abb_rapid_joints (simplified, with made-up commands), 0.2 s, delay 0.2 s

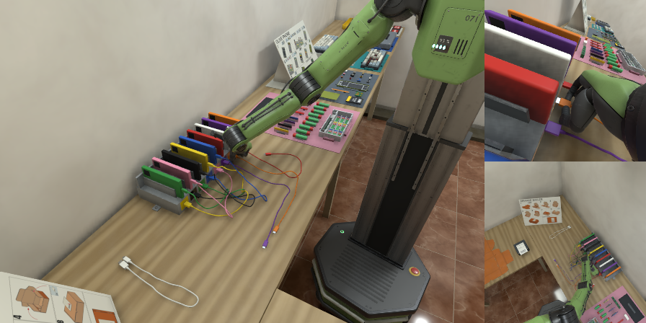R joints 20 31 42 -93 157, 331 -554 17, 6 -29 -95, -99 -17 -1, 3, tips 16 34 106, 18 58 107, 7 45 62, -10 44 55. Torso joints 848. Base. Camera 1044 116 789, -58 -52 -63, -65 76 -2
MoveAbsJ [19.6,31.4,42.1,-92.5,157.3], v10, fine, tool0;
g_MoveTo 2.5;
Set_thumb [16.0,34.3,105.8];
Set_index [18.4,58.4,107.5];
Set_middle [6.5,45.3,62.4];
Set_ring [-10.1,43.6,55.4];
Set_torso [848.2];
Set_base [0.0,0.0,0.0];

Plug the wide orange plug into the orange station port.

MoveAbsJ [22.2,31.7,37.5,-90.6,156.7], v100, fine, tool0;
g_MoveTo 0.0;
Set_thumb [21.4,56.9,91.0];
Set_index [23.6,36.4,91.8];
Set_middle [6.5,45.3,62.7];
Set_ring [-10.1,43.2,55.8];
